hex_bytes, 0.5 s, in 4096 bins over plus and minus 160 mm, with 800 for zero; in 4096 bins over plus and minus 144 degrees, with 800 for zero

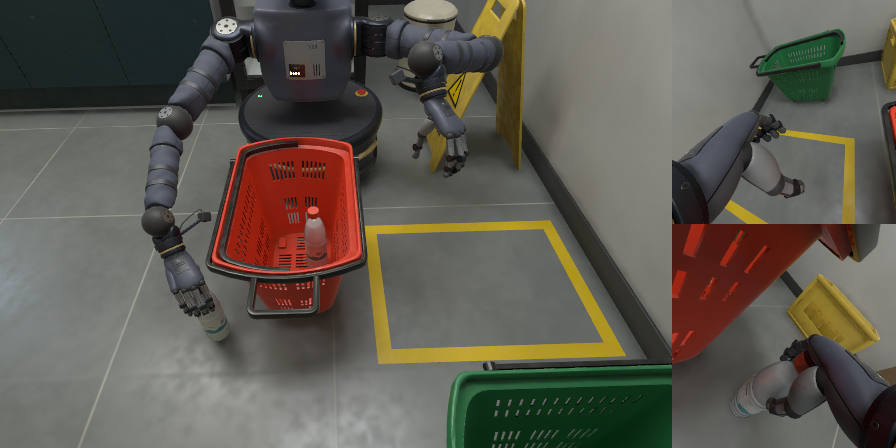R -345 836 531, 10 99 -14, 54 -17 -82, 58, tips 15 9 125, 21 83 126, 4 82 125, -12 81 122, -28 80 109. L 209 549 706, -16 97 -19, -63 5 78, 78, tips 15 0 124, 21 -93 125, 4 -93 125, -12 -94 122, -28 -95 107. Camera 1004, -1 73 68, 100 2 0

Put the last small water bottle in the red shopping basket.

7FF7FA81280080080078C8007FC8007FF79A8008007F37F580179D8017FF798800800800800800800800305800800800800800800800800800800800800800800800
